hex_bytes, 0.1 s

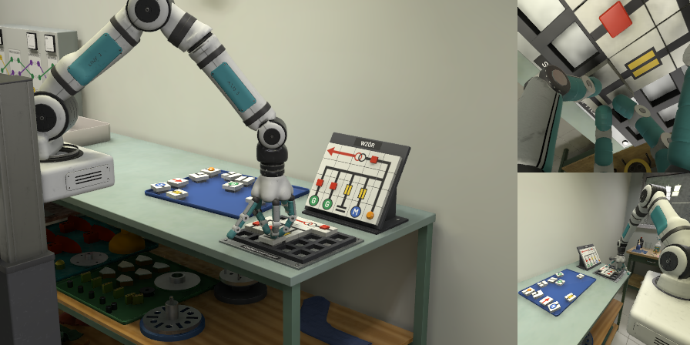R 28 664 1815, 0 100 0, 72 0 -70, 19, tips 0 -17 144, 111 -36 131, 10 14 145, -11 14 145, -109 -35 133. Base. Camera 1574, 0 27 96, 100 1 0

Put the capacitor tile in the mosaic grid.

800800853800800800D2F8008008008008008007FF80C802800800800800800800800800800
